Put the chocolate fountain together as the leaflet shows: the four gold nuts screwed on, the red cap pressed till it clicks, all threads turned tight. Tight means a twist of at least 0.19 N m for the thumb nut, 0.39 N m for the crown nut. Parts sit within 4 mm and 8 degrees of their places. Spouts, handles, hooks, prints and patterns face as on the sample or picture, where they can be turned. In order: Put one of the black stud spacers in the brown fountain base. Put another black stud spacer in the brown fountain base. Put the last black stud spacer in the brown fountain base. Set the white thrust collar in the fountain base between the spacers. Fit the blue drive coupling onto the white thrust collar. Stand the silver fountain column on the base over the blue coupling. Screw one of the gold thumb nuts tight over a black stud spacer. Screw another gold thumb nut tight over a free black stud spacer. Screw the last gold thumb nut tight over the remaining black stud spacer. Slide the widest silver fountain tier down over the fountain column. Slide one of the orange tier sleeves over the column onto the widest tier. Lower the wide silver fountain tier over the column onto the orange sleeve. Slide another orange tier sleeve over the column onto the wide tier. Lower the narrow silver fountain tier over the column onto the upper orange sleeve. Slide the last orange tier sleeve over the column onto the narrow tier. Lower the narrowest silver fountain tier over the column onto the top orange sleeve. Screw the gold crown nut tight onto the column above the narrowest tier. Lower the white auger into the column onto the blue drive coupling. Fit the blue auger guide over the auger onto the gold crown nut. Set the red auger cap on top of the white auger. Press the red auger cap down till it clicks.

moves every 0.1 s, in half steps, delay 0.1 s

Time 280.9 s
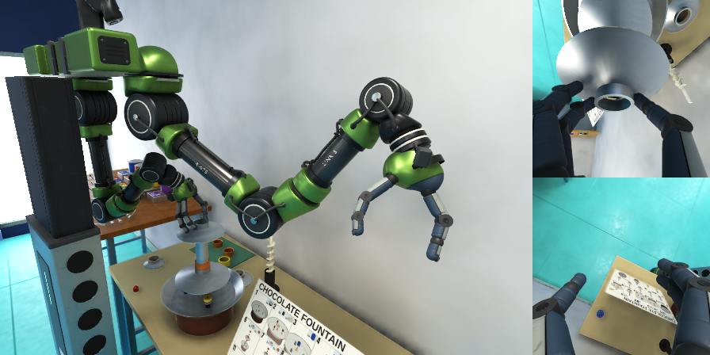C516 R550554351469585458407481531097t500442646i512556647m488556647e498566405 L442608478546587482549493587056t500524647i512441647m488460648e348609510

L496610501
L496612501
L496608501
L496598501
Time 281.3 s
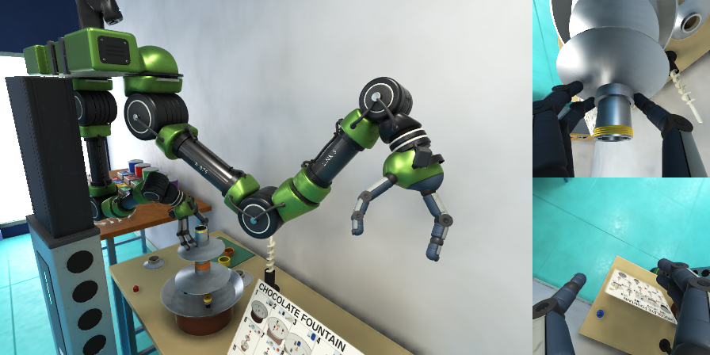C516 R550554351469585458407481531097t500442646i512556647m488556647e498566405 L442625479546587482549493587056t500524647i512442647m488460648e340609514

L496576501
L496554499
L496530499
hold
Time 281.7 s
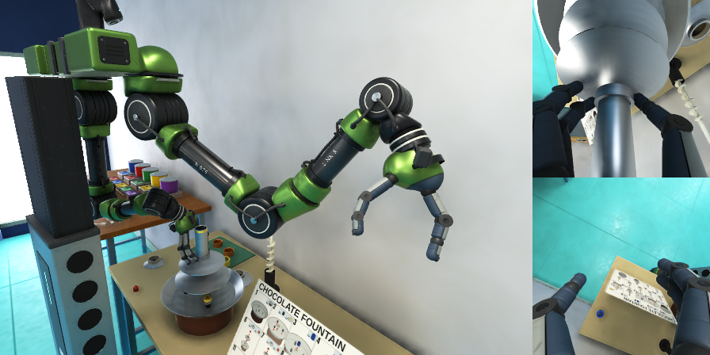C516 R550554351469585458407481531097t500442646i512556647m488556647e498566405 L442636479546587482549493587056t500524647i512442647m488460648e336609517

L497504501
L497500501
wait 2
L498500499t500493498m500509499
Lt500499500m500500501
Lt500502500i500498500m500499500
